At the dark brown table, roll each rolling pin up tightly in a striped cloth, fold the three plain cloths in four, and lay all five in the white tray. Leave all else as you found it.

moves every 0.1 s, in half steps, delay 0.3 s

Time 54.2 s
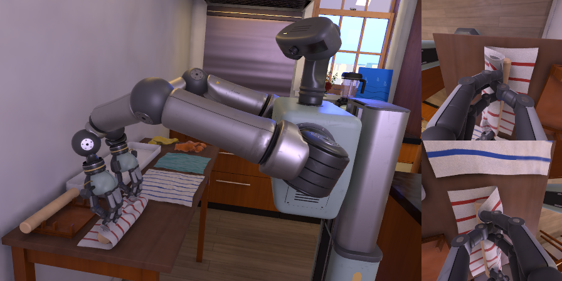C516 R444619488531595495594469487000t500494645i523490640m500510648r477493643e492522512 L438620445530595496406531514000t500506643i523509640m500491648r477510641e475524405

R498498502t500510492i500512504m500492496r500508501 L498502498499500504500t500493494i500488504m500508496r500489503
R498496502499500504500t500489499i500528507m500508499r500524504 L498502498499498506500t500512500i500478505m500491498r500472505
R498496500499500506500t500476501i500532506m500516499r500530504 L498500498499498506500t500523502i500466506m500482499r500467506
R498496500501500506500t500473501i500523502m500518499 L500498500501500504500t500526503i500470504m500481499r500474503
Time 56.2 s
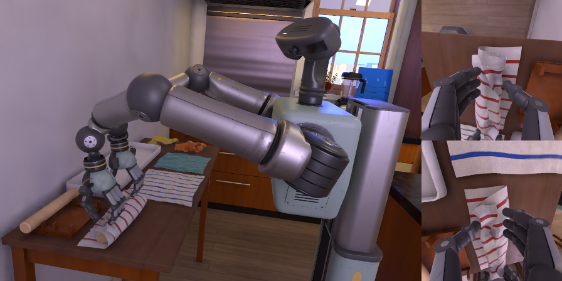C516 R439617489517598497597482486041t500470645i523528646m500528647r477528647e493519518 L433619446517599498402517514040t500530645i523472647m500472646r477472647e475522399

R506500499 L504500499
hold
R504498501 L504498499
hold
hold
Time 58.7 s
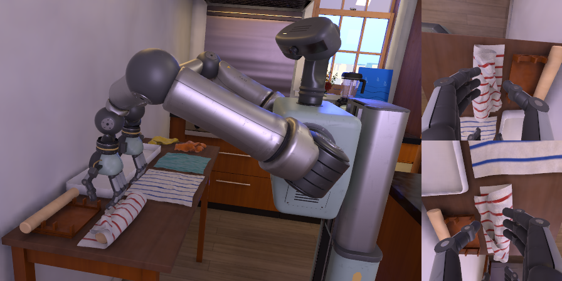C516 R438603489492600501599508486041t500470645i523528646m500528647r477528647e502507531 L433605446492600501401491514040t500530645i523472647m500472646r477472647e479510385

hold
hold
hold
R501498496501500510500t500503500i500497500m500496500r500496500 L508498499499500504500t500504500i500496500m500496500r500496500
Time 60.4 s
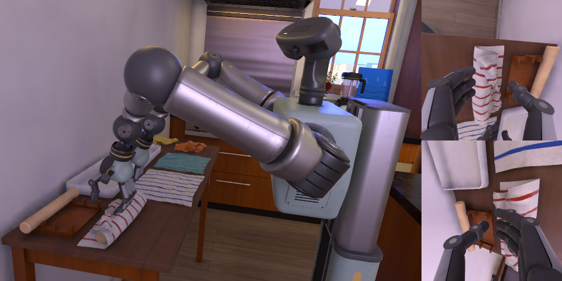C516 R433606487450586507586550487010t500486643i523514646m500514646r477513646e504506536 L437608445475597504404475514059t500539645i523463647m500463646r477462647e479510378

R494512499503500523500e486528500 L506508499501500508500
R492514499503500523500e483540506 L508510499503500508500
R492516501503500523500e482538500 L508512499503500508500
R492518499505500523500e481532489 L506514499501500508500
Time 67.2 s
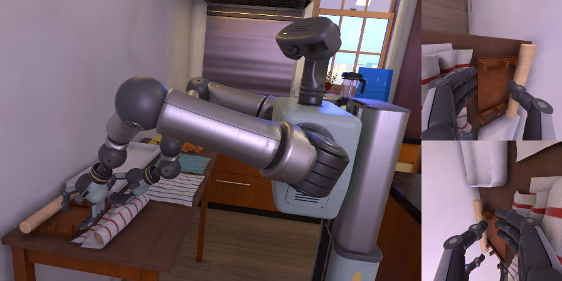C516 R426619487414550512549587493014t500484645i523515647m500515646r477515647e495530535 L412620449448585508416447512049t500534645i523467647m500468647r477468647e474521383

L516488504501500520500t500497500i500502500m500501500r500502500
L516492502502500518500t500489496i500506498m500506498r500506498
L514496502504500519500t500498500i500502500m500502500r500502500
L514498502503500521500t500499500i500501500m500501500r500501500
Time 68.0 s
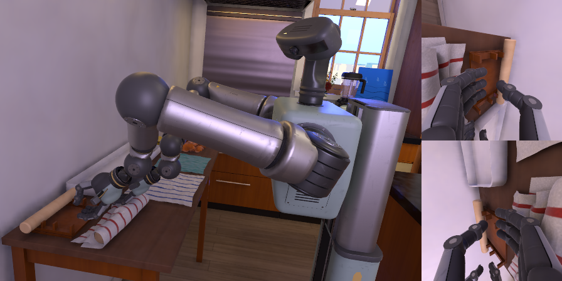C516 R426619487414550512549587493014t500484645i523515647m500515646r477515647e495530535 L416616450425565511436424510017t500518644i523482646m500483646r477483646e474521383

L518500500502500518500t500501501i500500501m500501500r500500501e490540499
Lt500499500i500501500m500501500r500501500e493530495
L504498499501500504500t500504502i500499501m500498501r500498501
hold
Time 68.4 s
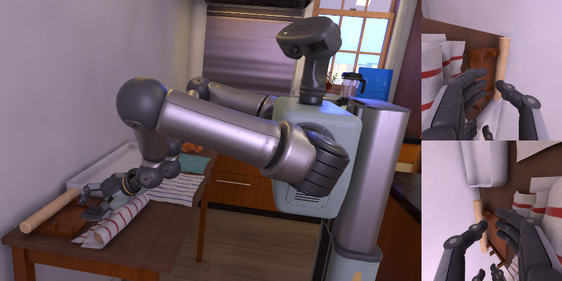C516 R426619487414550512549587493014t500484645i523515647m500515646r477515647e495531535 L419616451416553512448415508009t500513643i523486646m500486646r477486646e473526386

hold
hold
hold
L502504500
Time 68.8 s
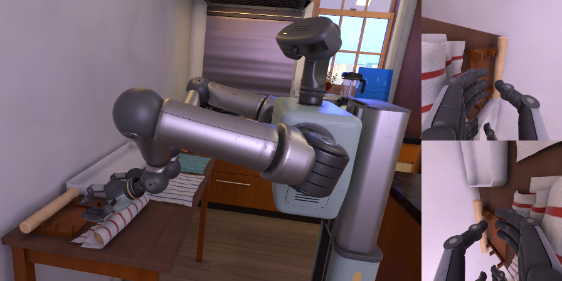C516 R426619487414550512549587493014t500484645i523515647m500515646r477515647e495530535 L420616451414550513451413507013t500516645i523485647m500485646r477485647e473528385

R502498498 L500510500
L500514500
L500514502
L500514500
L500512500
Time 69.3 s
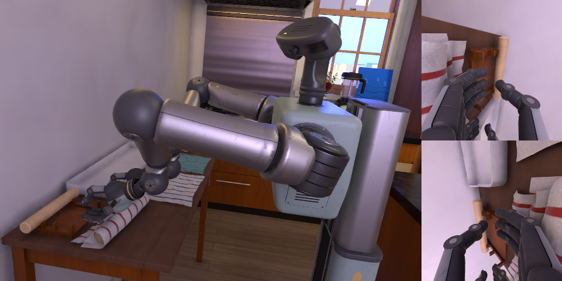C516 R426619487414550512549587493014t500484645i523515647m500515646r477515647e495531535 L419618451414550513451413507013t500516645i523485647m500485647r477485647e472529385

hold
hold
L502504498i500497500
hold
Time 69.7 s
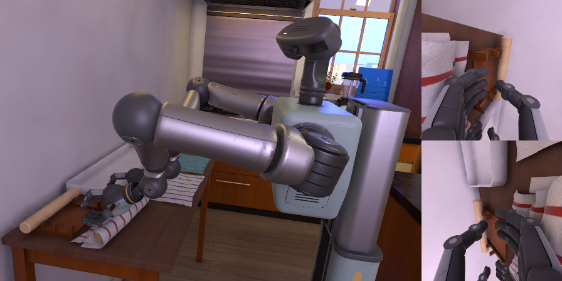C516 R426619487414550512549587493014t500484645i523515647m500515646r477515647e495530535 L419620451414550513451413507012t500516645i523487646m500486646r477485647e472530386

Li500496501
Li500495501
R502502498
R502504498 Li500495501m500498500e497516492
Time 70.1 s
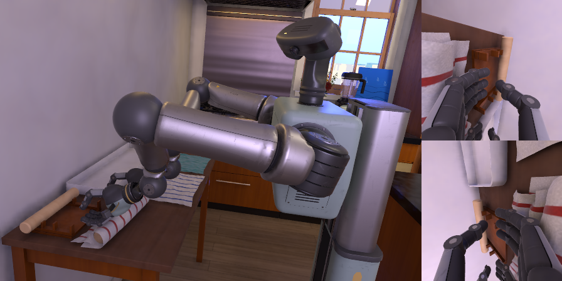C516 R426619487414550512549587493014t500484645i523515647m500515646r477515647e495531535 L419620451415551513450414508012t500516645i523487646m500486646r477485647e472530386

Rr500501500 Li500494501e492546467
Le493572445
Lm500499501e500582439
Rr500502500 L503502496i500495501m500499501e505582444
R502498500 Le511580449
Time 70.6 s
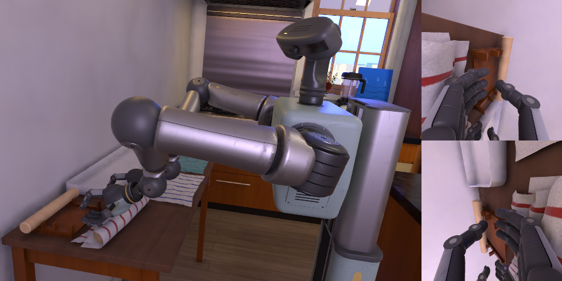C516 R426619487414550512550587492014t500484645i523515647m500515646r477514647e495531535 L419620451415551512450414508013t500516645i523486647m500485646r477485647e471538379

Lm500501500e514574453
Rr500502500 L504502497501498504500e517572460
L504500497e521568464
L504500499500500502500i500497500e522560469
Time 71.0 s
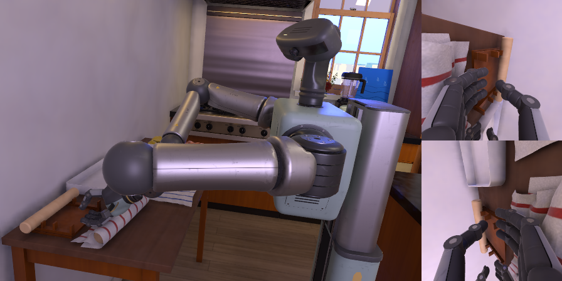C516 R425619487414550512550586493014t500484645i523515647m500515646r477515647e495531535 L419620451415551513449414508014t500516645i523484647m500484647r477485647e473556368

Le522550473
L504500499e522542475
Rr500499500 Li500498500e521538477
Le521534481
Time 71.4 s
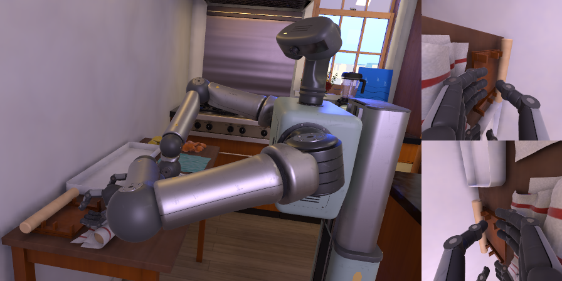C516 R425619487414550512550587493014t500484645i523515647m500515646r477516646e495531535 L419621451415551512450414507014t500516645i523484647m500485647r477485647e479571361

L504500499e520528485
R504498499 L506500499i500498500e518524484
R512496498500500498500 L514498498500500500500e509516491
R518494498 L521496497i500498500e509512495
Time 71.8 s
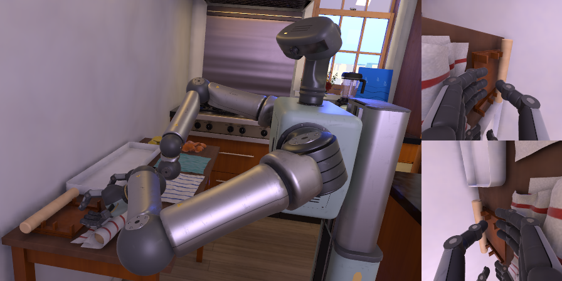C516 R426619487414550512550587493014t500484645i523515647m500515646r477515646e495531535 L419621451415551512450414507013t500516645i523484647m500485647r477485647e484582358

R520494499501500496500 L525496497500500500500e509512495
R521496497 L525498497500500498500e508514497
R521498497498500498500 L522498499i500498501e508514497
R518498498499500496500 L522500499500500498500e508516497
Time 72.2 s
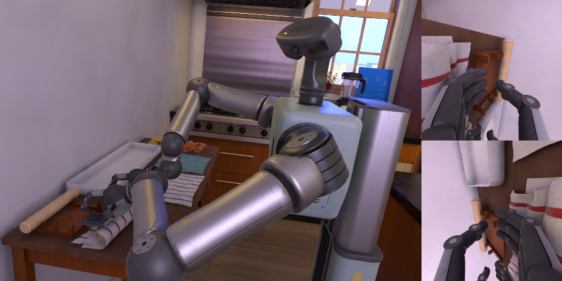C516 R428619486415551512551586493014t500484645i523515647m500515646r477514646e495531536 L421620450415552512449414508013t500516645i523485646m500485647r477485647e488588356

R518500498 L522500499500500498500e510516499
R521500497500500498500r500502501 L522500499500500498500e510514499
R521500497501500496500 L524500499502500498500m500500499e512516502
R518500498 L524498499502500498500e512516502
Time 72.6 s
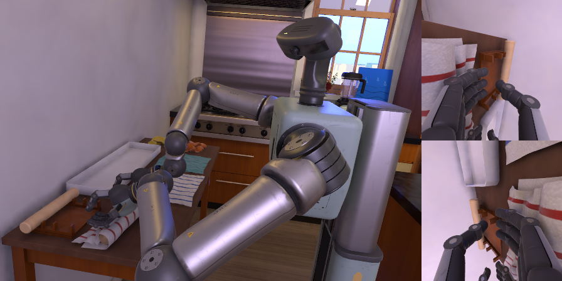C516 R432618486417554512553584492014t500484645i523515647m500515646r477514646e495531536 L426620450417554511447416508013t500516645i523485647m500485647r477485647e492594357

R518500498500500498500r500502500 L522498499500500498500e514518502
R520500499500500498500r500502500 L522498499e514516504
R520500499500500498500 L524498499500500498500e516520504
R518500498500500498500r500502500 L522498499500500498500e517522506
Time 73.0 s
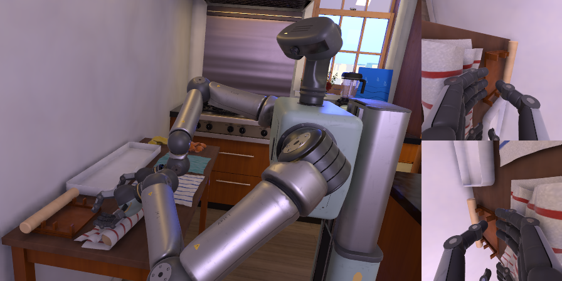C516 R436618485418556512555583492014t500484645i523515647m500515646r477514647e495530535 L430620449418556512444417508012t500516645i523485647m500486646r477485647e497600357

R518500498500500498500 L522498499500500498500m500499501e517520506
R518500498500500498500r500502500 L522498499500500498500e517520506
R520500499500500498500 L524498499500500498500e519518507
R520498499501500496500 L523498497500500498500e519518507
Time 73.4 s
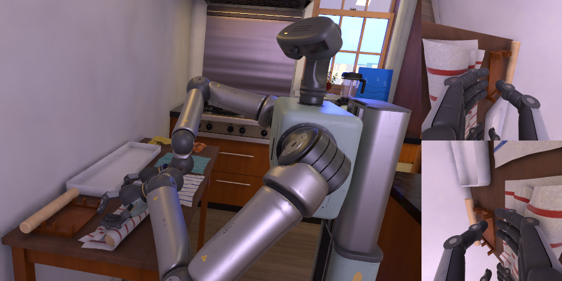C516 R440618484419558511557581492014t500484645i523515647m500515646r477514647e495530535 L435620448419558512443419509012t500516645i523486647m500486646r477485647e501607359

R518498498r500503501 L522498499498500498500m500499500e519518507
R519498496500500498500e498488486 L522498499498498498500i500496500
R521498497500500498500e498478482 L523500497500498498500m500498500
R518498498500500498500e498480482 L523500497501500496500
